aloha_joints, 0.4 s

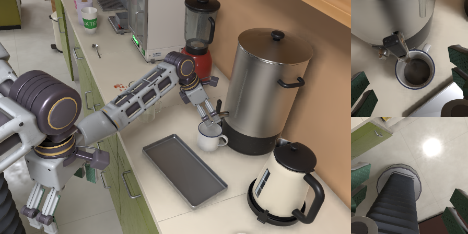R joints 103 23 -86 96 -78 98 -105, 508 12 343, 0 0 -100, 0 -100 0, 112. L joints 53 -12 60 93 -38 -81 -28, 619 619 155, 43 30 -85, 59 -81 1, 111. Torso joints 467. Camera 797 -277 873, -24 73 -64, 93 37 8
[0.932, -0.214, 1.055, 1.628, -0.661, -1.408, -0.482, 0.99, 1.789, 0.396, -1.498, 1.683, -1.354, 1.703, -1.833, 1.00, 0.467]

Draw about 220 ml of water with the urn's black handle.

[0.958, -0.217, 1.030, 1.624, -0.738, -1.428, -0.394, 0.71, 1.790, 0.396, -1.498, 1.683, -1.354, 1.702, -1.832, 1.00, 0.467]
